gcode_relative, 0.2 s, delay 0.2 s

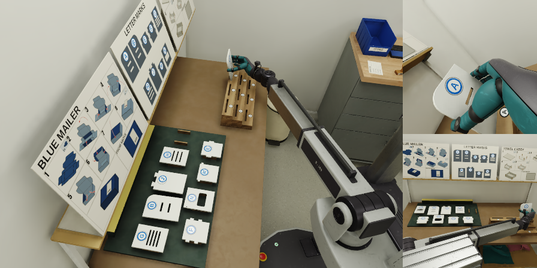R 237 -962 156, 92 -36 -16, -36 -93 4, 93, tips 14 -10 122, 21 101 120, 4 101 123, -12 101 119, -29 96 101. Base. Camera 676 371 1139, -14 -65 -75, -98 18 3

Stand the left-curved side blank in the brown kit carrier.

G91 G1 X-7.0 Y1.0 Z-3.1 A-0.9 B-4.1 C0.0 S81.1
